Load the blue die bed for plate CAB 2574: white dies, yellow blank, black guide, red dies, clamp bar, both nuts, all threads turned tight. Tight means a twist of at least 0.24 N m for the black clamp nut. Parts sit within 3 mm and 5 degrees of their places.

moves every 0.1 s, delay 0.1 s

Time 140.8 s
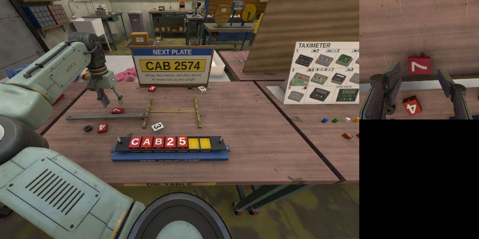C545 R421592369500600500600500493064e421549281 E500545

R501515500
R500512500
R500510501500500500471
hold
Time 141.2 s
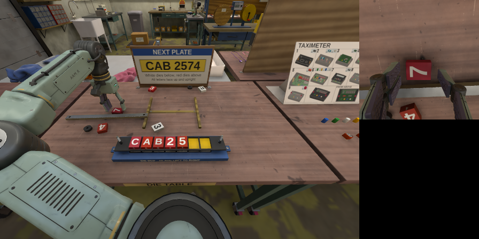C545 R421598369500600500600500493064e419552280 E500545

R500503500
hold
hold
hold
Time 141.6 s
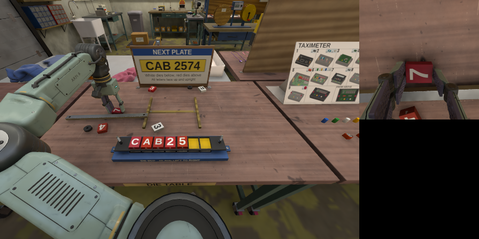C545 R421599369500600500600500493046e419553280 E500545

hold
hold
R501494500
R501486500e504490501
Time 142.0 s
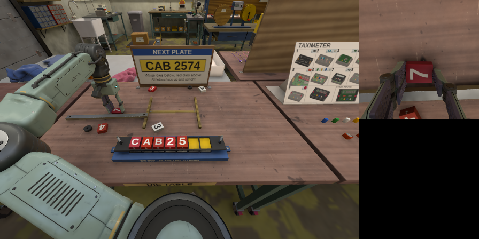C545 R421599369500600500600500493045e419553280 E500545

R503472498500501500500e506483501
R507462495500503500500e507481499
R520465489500507500500e504483493
R532477481500512500500e500488487
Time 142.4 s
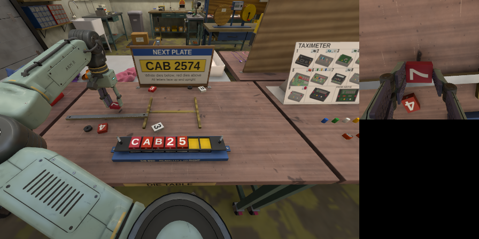C545 R423587368500600500600500490045e421548280 E500545

R545490474499519500500e496494481
R553497468499525500500e495497480
R560500465499529499500e494501482
R560500465499530499500e495502486
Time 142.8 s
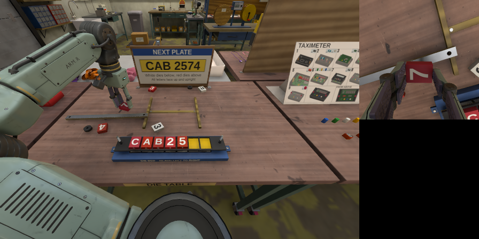C545 R442583357498600500593502463045e420544273 E500545

R561501464499531499500e497503493
R562501464499531499500e498503498
R562501464499531499500e500503504
R561500464499531499500e502502510
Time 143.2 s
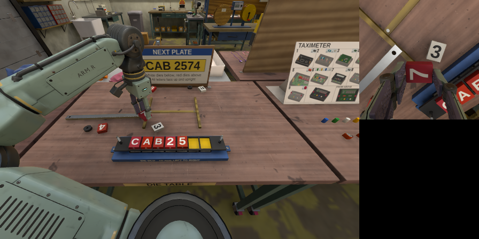C545 R467583343499600501569501428045e419545269 E500545

R562500464499532499500e504501516
R562500464499531499500e507500523
R561501465499529499500e511497528
R558501466499527499500e515494530
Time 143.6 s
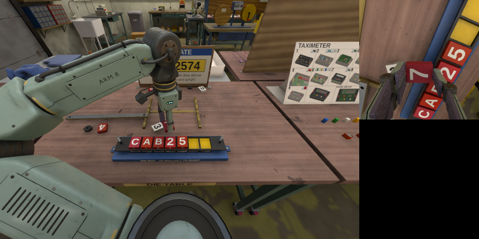C545 R491583328499600501532501405045e421544275 E500545

R550500471499522499500e516492528
R541500476499517499500e516492525
R526503485499511499500e511496517
R514505492
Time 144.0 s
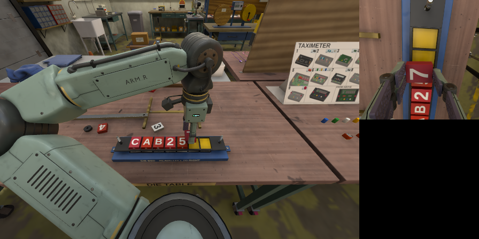C545 R510584317499600500504501400045e427541286 E500545

R505504498
hold
R501500500500501500500
hold
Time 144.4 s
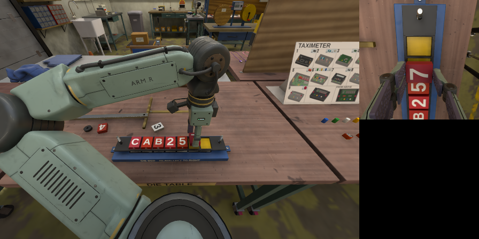C545 R512585316500600500502500400045e428541288 E500545

hold
hold
R500504501
R500507501500499500500
R500509501
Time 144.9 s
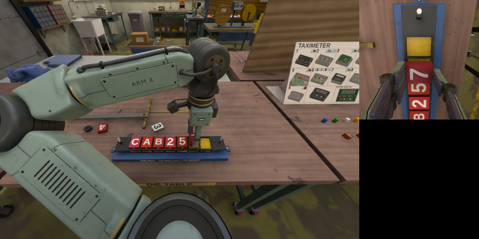C545 R512586316499600500501500400045e428541289 E500545

R500508500
R500507500
R500506500
R500505500
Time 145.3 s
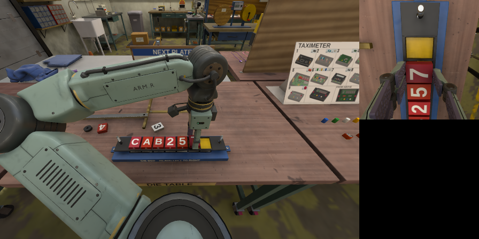C545 R512589316499600500502500400045e428542289 E500545

R500504500
hold
hold
R500501500500500500511
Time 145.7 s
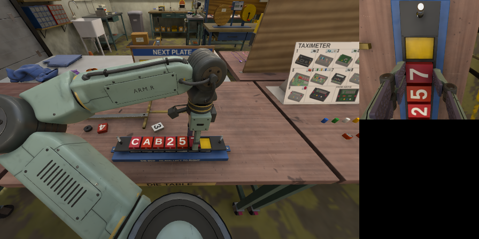C545 R512590316500600500502500400045e428543289 E500545

hold
hold
hold
R500496500500500500508
